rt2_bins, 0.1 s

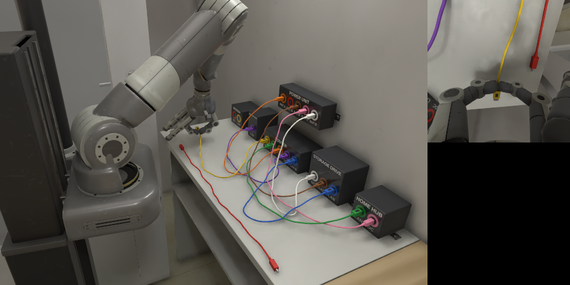R 374 498 41, -5 20 -98, -100 -3 4, 0, tips 0 -14 158, 30 126 156, 0 8 160, -30 126 156. Camera 123 -699 648, 22 85 -47, 97 -25 0

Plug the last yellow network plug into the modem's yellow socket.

0 135 132 130 129 126 107 255 128 128 128 128 128 128 128 128 128 128 128 128
